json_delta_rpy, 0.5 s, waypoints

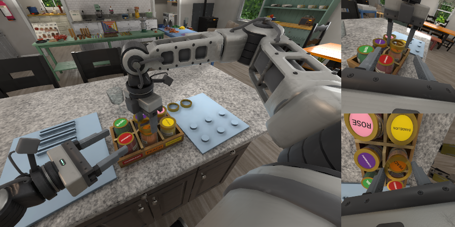R 397 -156 117, 0 0 -100, -98 -21 0, 60. L 368 -43 139, 26 -96 -14, -97 -26 0, 77. Base. Head -35 42. Camera 109 -48 427, 61 -43 -66, -58 -82 0

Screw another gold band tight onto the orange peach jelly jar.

{"right": {"position": {"x": 0.7, "y": -0.5, "z": -22.5}, "rotation": {"roll": 0.0, "pitch": 0.0, "yaw": -0.1}, "grip": 0.41}, "left": {"position": {"x": -0.1, "y": 0.0, "z": 0.0}, "rotation": {"roll": -0.2, "pitch": -0.1, "yaw": 0.0}}}
